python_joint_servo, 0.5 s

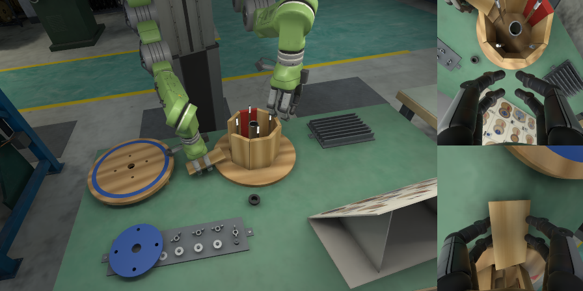R joints 4 -9 50 47 146 120 -43, 456 -193 26, -16 13 -98, -99 2 16, 53, tips 18 -35 146, 18 34 146, -18 34 145, -18 -35 146. L joints -17 21 51 39 123 144 79, 589 40 240, -1 -1 -100, -48 88 0, 16, tips 18 16 146, 18 -16 147, -18 -16 146, -18 17 147. Torso joints 805. Base. Camera 1041 -330 660, -68 25 -68, 42 90 -9
right.servo_j([0.070, -0.165, 0.875, 0.824, 2.549, 2.098, -0.751])
right.gripper.move(0.053)
right.move_thumb(0.018, -0.035, 0.146)
right.move_index(0.018, 0.034, 0.146)
right.move_middle(-0.018, 0.034, 0.145)
right.move_ring(-0.018, -0.035, 0.146)
left.servo_j([-0.299, 0.374, 0.889, 0.675, 2.149, 2.520, 1.371])
left.gripper.move(0.016)
left.move_thumb(0.018, 0.016, 0.146)
left.move_index(0.018, -0.016, 0.147)
left.move_middle(-0.018, -0.016, 0.146)
left.move_ring(-0.018, 0.017, 0.147)
torso.move(0.805)
base.move(0.000, 0.000, 0.000)

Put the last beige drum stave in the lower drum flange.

right.servo_j([0.070, -0.205, 0.908, 0.850, 2.532, 2.123, -0.765])
right.gripper.move(0.038)
right.move_thumb(0.018, -0.029, 0.145)
right.move_index(0.018, 0.023, 0.144)
right.move_middle(-0.018, 0.023, 0.144)
right.move_ring(-0.018, -0.024, 0.144)
left.gripper.move(0.017)
left.move_index(0.018, -0.016, 0.146)
left.move_ring(-0.018, 0.016, 0.146)
